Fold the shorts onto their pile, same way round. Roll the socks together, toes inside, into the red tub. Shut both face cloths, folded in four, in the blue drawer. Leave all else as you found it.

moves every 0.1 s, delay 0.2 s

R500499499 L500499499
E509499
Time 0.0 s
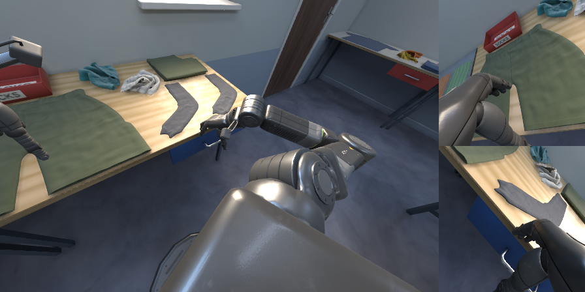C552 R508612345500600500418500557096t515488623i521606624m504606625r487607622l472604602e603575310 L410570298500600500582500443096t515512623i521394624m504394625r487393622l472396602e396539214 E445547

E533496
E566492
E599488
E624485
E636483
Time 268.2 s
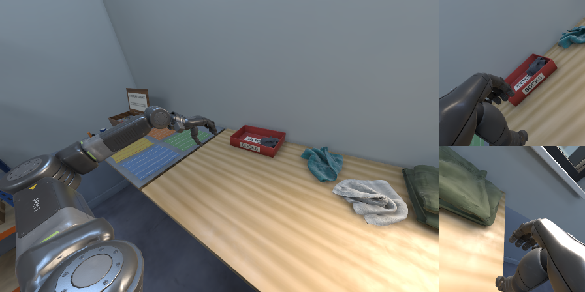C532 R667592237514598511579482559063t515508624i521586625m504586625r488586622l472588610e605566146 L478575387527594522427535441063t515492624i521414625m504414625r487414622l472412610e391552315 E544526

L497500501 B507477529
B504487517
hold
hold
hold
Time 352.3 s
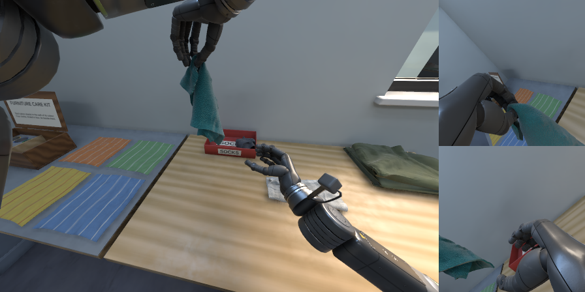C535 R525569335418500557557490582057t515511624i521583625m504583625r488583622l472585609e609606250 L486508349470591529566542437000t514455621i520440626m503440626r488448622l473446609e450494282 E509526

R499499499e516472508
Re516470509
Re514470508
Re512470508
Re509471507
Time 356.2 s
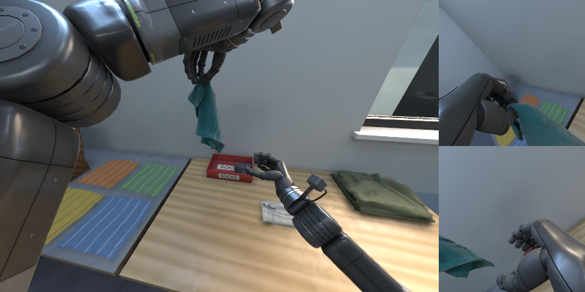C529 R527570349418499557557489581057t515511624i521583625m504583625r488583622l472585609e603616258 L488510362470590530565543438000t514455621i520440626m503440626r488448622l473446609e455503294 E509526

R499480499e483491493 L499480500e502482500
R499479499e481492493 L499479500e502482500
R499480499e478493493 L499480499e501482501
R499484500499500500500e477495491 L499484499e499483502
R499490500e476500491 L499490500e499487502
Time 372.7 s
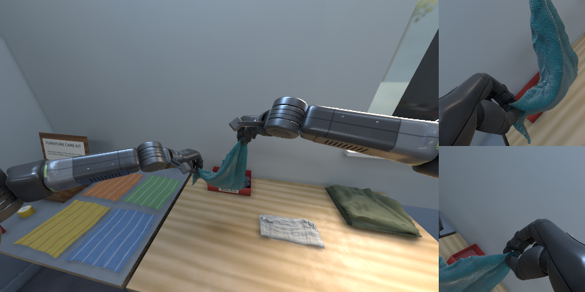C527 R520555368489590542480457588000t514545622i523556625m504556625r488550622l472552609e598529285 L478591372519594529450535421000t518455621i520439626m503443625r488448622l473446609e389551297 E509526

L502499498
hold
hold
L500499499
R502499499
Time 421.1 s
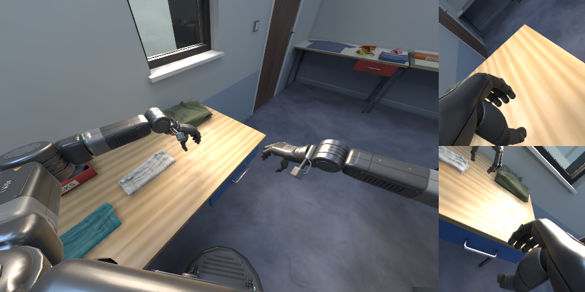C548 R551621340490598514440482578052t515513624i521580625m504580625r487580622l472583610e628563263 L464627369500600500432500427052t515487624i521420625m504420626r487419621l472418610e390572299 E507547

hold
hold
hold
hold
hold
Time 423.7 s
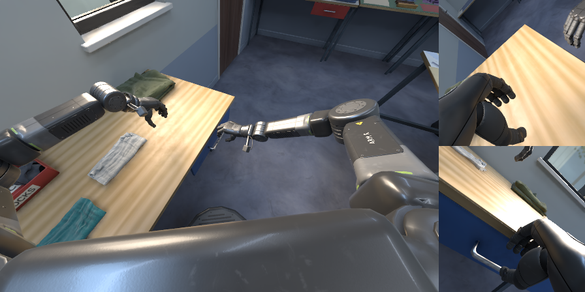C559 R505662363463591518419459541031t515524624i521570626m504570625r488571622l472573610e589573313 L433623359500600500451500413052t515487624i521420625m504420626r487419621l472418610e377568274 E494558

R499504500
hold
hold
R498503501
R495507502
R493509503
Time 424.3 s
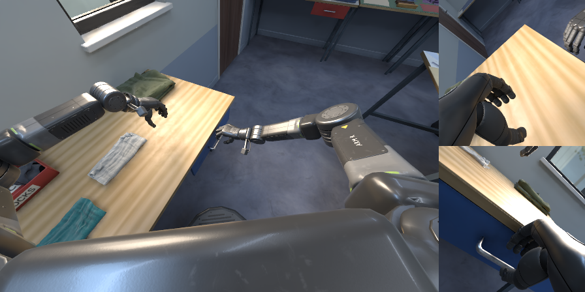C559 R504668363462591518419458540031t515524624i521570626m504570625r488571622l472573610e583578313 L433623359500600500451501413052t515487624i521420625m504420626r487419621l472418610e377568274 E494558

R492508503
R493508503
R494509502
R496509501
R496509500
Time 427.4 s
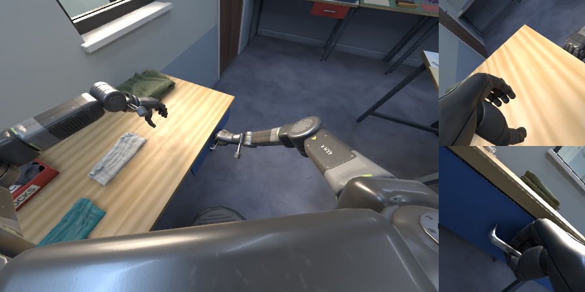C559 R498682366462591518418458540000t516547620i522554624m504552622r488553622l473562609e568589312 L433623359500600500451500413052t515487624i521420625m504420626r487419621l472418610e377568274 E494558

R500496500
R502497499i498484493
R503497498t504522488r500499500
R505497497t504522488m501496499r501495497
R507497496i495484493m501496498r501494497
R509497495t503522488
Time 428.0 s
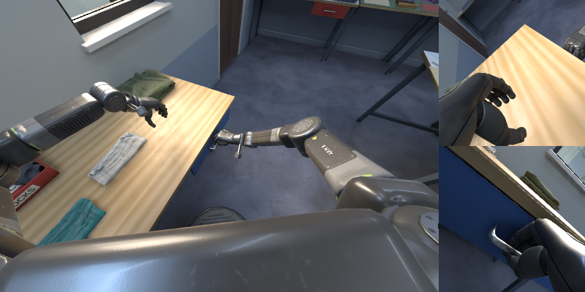C559 R498682365462591518418458540000t516548620i524553624m504551623r487552622l472563609e568589312 L433623359500600500451500413052t515487624i521420625m504420626r487419621l472418610e377568273 E494558

R511497494i496482492r500496498
R514497494i501480491
R515497494i501479491
R515497493m500495498r501495498
R515497493
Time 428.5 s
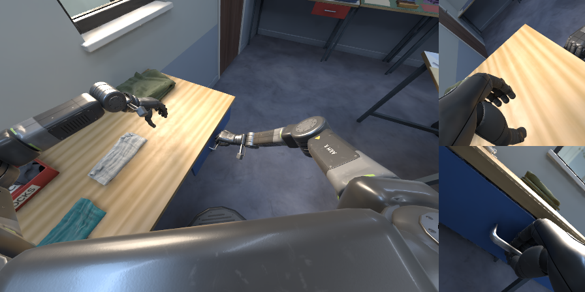C559 R501682364462591518418458539000t515550620i520556626m504550623r487552622l472564610e571589311 L434623359501600500451500413052t515487624i521420625m504420626r487419621l472418610e378568273 E494558

R516497492
R517497492500501499500t503522488
R517497491l502497499
R518497491i495480491
R519497490
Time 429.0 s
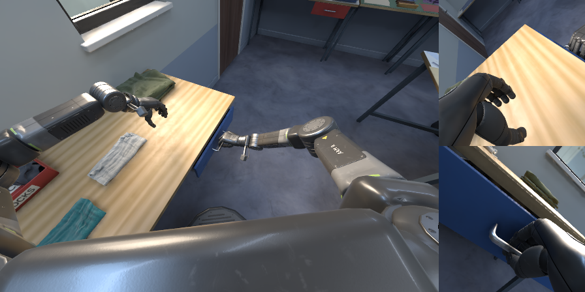C559 R505682362463591517418459540000t516550620i524555625m504549623r487552622l472564609e576588310 L434623359500600500451500413052t515487624i521420625m504420626r487419621l472418610e378568273 E494558

R521497490500501499500
R522497490
R522497489
R523497489
R524497488500500499500
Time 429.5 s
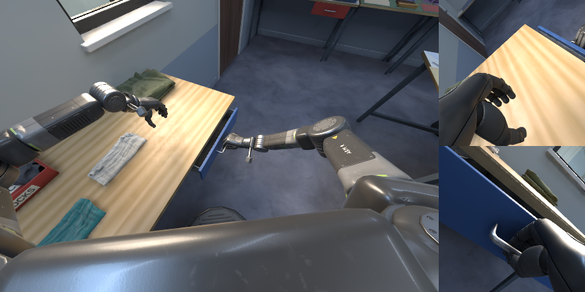C559 R512682358464592517418460540000t515550621i523555626m504550623r487552622l472565609e582586309 L433623359500600500451500413052t515487624i521420625m504420626r487419621l472418610e378568273 E494558

R525497488i496478490l502498499
R526497488t504522487i496480491l500498500
R527497487
R528497486500501499500
R528497486
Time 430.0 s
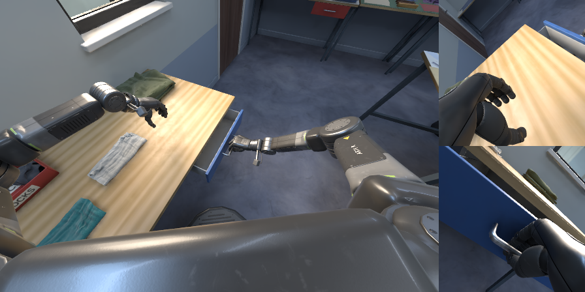C559 R520682354465592516417461540000t516550621i523556626m504550623r487552622l473565609e590584307 L433623359500600500451500413052t515487624i521420625m504420626r487419621l472418610e378568273 E494558

R528497486
R524497487i494481492m501496498l500497499
hold
hold
Ri501477490
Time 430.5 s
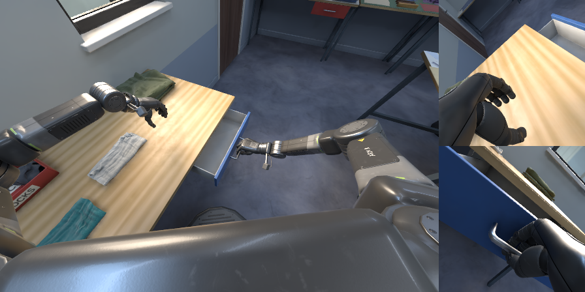C559 R531682349466593516417462540000t516550621i524555626m504549623r487552622l472565610e597583303 L433623359500600500451500413052t515487624i521420625m504420626r487419621l472418610e377568273 E494558

Ri503476489
R507497497l501498500
R510497495t503522487i498480491
R514497493500501499500
R517497492t504522487i500478491l501497499
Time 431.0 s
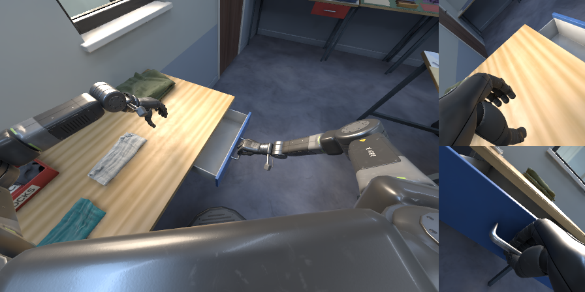C559 R531682349466593516416462540000t515550620i521556626m505549623r487553622l472565609e598582303 L433623359500600500451500413052t515487624i521420625m504420626r487419621l472418610e378568273 E494558

R518497492
R517497492
R517497492e513499490
R516497491e514500489
R516497491e513499490
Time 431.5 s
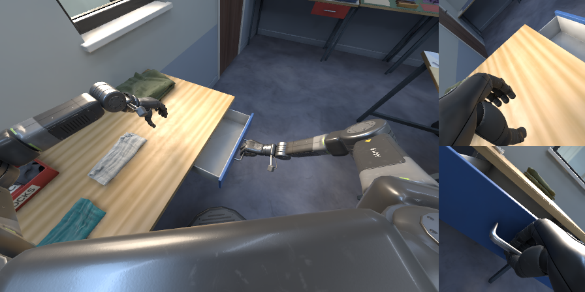C559 R535682347467593516416463540000t516550620i521557626m505549623r487553622l472565609e600581302 L433623359500600500451500413052t515487624i521420625m504420626r487419621l472418610e377568273 E494558

R516497491500501499500e511498493
R516497492e510497493
R517497492
R517497491
R517497491
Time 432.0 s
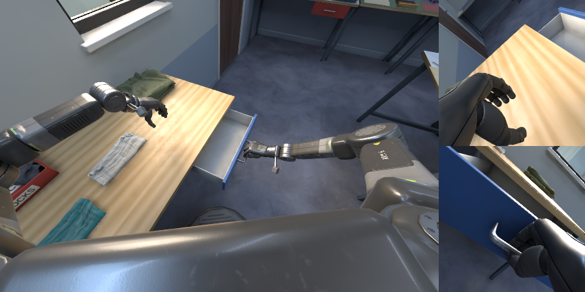C559 R540682345468593515416464540000t516550620i522557626m505549623r487553622l472565609e604581299 L433623359500600500451500413052t515487624i521420625m504420626r487419621l472418610e377568273 E494558

R517497491
R517497491
R516497491500501499500
R516497492
R516497492
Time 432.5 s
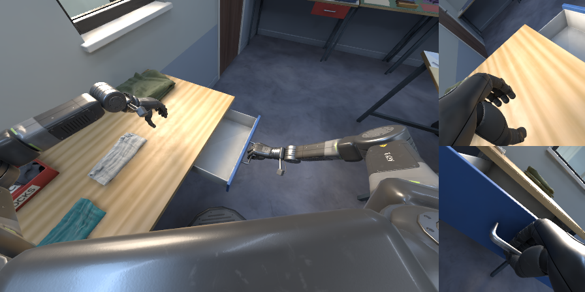C559 R545682342468593515416464541000t516550620i522557626m505549623r487553622l472565609e607580296 L433624359500600500451500413052t515487624i521420625m504420626r487419621l472418610e377568273 E494558

R517498491
R517498491
R517497491
R516497491500501499500e510498491
R513497493e509499492
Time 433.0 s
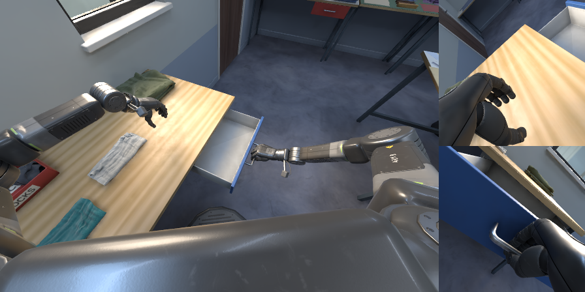C559 R550682340468594515416465541000t516550620i522557626m505549623r487553622l472565609e610579295 L433624359500600500451500413052t515487624i521420625m504420626r487419621l472418610e377568273 E494558

Re506499495
hold
hold
R503497498
R500497499t502517491i498483493m500497498r501496498l500498500
Rt501506497i499495498m500499499r500499500l500499500
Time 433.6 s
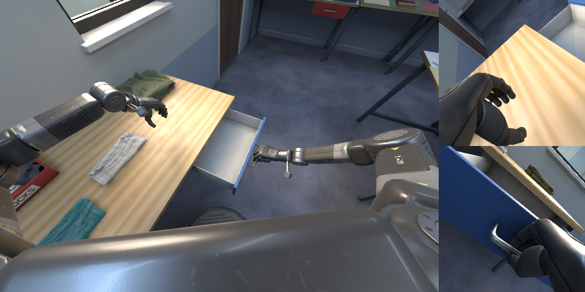C559 R552682339469594515415466541000t516550620i522556626m505549623r487553622l472565609e611579293 L433623359500600500451500413052t515487624i521420625m504420626r487419621l472418610e377568273 E494558

Rt500499500i500501500m500501500r500501500l500501500
Rt500499500i501502500m500502500r500502500l500502500
Rt500498500i500502500m500503500r500502500l500503500
R501498499r500502500
Rt499497500i500502499m500503500r500502500l500502500
R501498499500500500500t499496501i500502500m500504501r500503499l500502500
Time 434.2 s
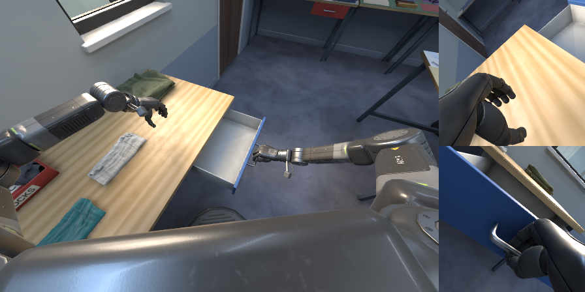C559 R552682340469594515416466541000t517548621i522559626m504551623r487555622l472567609e611579294 L433623359500600500451500413052t515487624i521420625m504420626r487419621l472418610e377568274 E494558

Rt499497500i500502500r500503499l501500500
Rr500502500l500498500
Rt500497501i500502500m500503501r500504500l500498500
Rt500492502m500505501r500505500
Rt499490503i500501499m500506501r500504500l500498500
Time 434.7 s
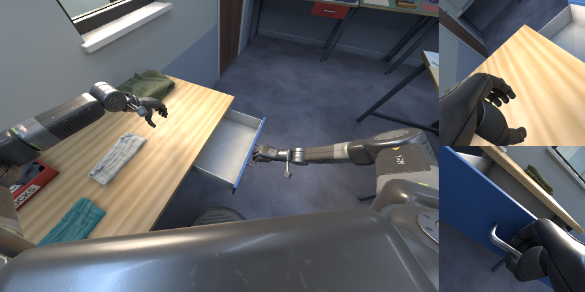C559 R552682340469594515416466541000t516544621i521562626m504555623r487559622l472568609e611579294 L433623360500600500451500413052t515487624i521420625m504420626r487419621l472418610e377568274 E494558

R501499499t499491502
Rt499493502m500504501l501499500
Rt500494501i500502500m500504501r501502500l501501500
Rl501501500
hold
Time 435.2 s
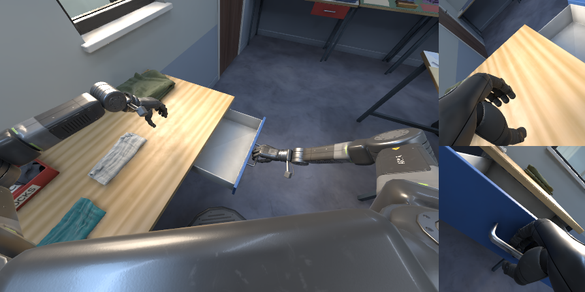C559 R552682340469594515416466541015t515533624i521563625m504562625r487563622l472566609e611579294 L433623360500600500451500413052t515487624i521420625m504420626r487419621l472418610e377568274 E494558

Rt500497500i500502500m500502500r500502500l500502500
Rt500497500i500503500m500503500r500503500l500503500
R500499498t500497500
Rl500501500
R500499499t500498500i499502500m500503500r500502500l500501500
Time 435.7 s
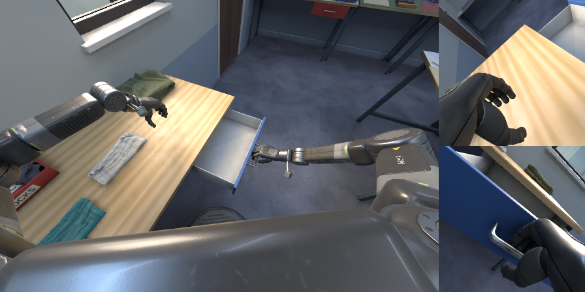C559 R552682340469594515416466541023t515528624i522566625m504566625r488567622l473569609e611579294 L433623360500600500451500413052t515487624i521420625m504420626r487419621l472418610e377568274 E494558

Rt500497500i499503500m500504500r500503500l500502500
Ri500502500
hold
R499497499m499503500
R500492499
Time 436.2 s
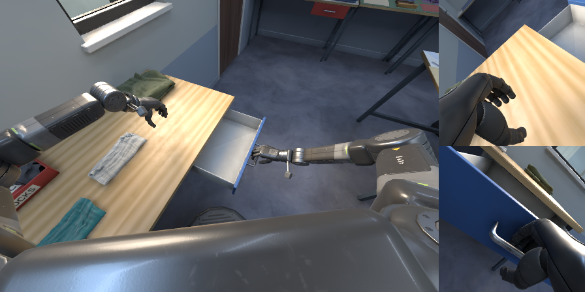C559 R553682339469594515416466541030t515524624i521570625m504569625r488570622l473572609e611579294 L433623360500600500451500413052t515487624i521420625m504420626r487419621l472418610e377568274 E494558

R500487500
R500484500
R499483499m500502500
R500483499
R500484499
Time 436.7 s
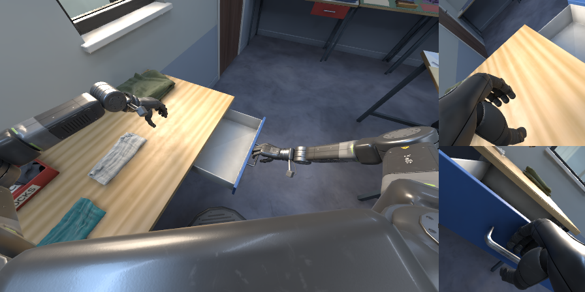C559 R553677339469594515416466542031t515524624i521570625m503570625r488571622l473572609e613576293 L433623360500600500451500413052t515487624i521420625m504420626r487419621l472418610e377568274 E494558

R500484499m501501500
R500483498t500497500i500503500m501502500r500503500l500504500
R498477499499500498500t500492500i500508500m500506500r500508500l500508500
R496471499498500497500
R495467500498500496500e509475496
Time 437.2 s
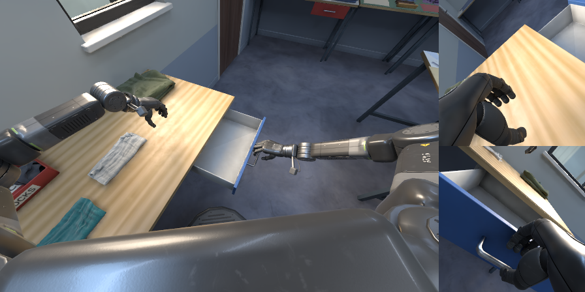C559 R553669339470594515416466541034t515523624i521571625m504573625r488572622l473574609e617570291 L433623360500600500451500413052t515487624i521420625m504420626r487419621l472418610e377568274 E494558

R495467499498500495500
R495467499498500495500
R495467499498500496500
R495467499498500496500
R494468500497499496500t501498500i500502500m500502500r500502500l500502500e498467504
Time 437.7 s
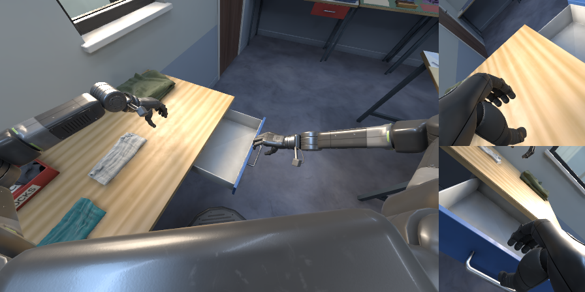C559 R551653339477597512413474543046t514516624i521578625m504578625r488579622l473580609e621557290 L433623360500600500451500413052t515487624i521420625m504420626r487419621l472418610e377568274 E494558

R491472502497499496500t501497500i500503500m500503500l500503500e493475507
R487478505497500495500e491481510
R484480506498500495500e491484510
R484480506498500496500e490485510
R485480507498500496500e488484511
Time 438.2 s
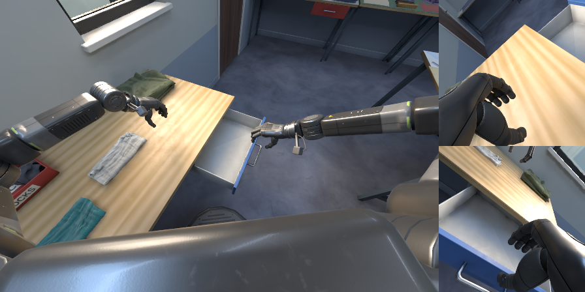C559 R546639340484599507411483543052t515514624i521580625m504580625r488580622l473582609e619543292 L433623360500600500451500413052t515487624i521420625m504420626r487419621l472418610e377568274 E494558

R486482506497500496500e487484511
R483479507497501495500e485482512
R480475509497501494500e479477515
R477471511498500493500e476472515
R478473510497500494500e473472514
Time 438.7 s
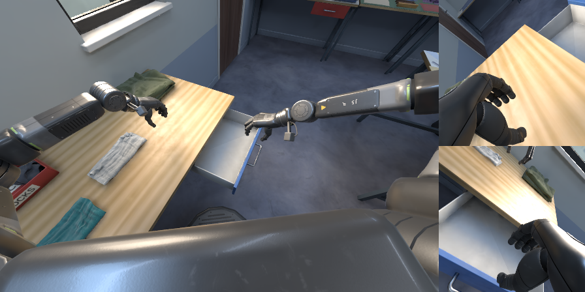C559 R538630344492600503410492544052t515513624i521580625m504581625r488580622l473583609e613535298 L433623360500600500451500413052t515487624i521420625m504420626r487419621l472418610e377568274 E494558

R485480506498501496500e480480509
R494491502
hold
hold
hold
